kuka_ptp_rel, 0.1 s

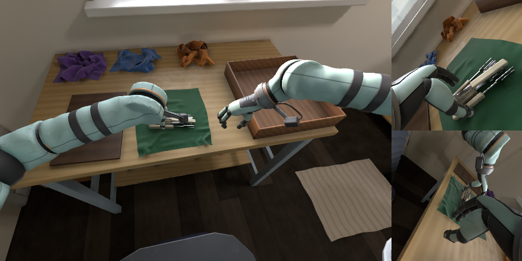R joints 66 82 -59 119 118 -53 -17, 462 -194 72, 1 3 -100, 26 96 3, 30, tips 12 18 105, 17 60 105, 4 61 105. L joints 74 31 -60 102 64 -105 105, 550 3 32, 0 -1 -100, -99 11 0, 60, tips 13 -3 105, 17 -76 105, 3 -76 105. Torso joints 151. Base. Camera 202 -17 487, 52 -14 -84, -18 -98 5

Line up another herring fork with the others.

R: GRIP(30.1)
L: PTP_REL {A1 -0.23, A2 -0.10, A3 -0.15, A4 -0.19, A5 -0.45, A6 0.36, A7 -0.15}
L: GRIP(60.6)
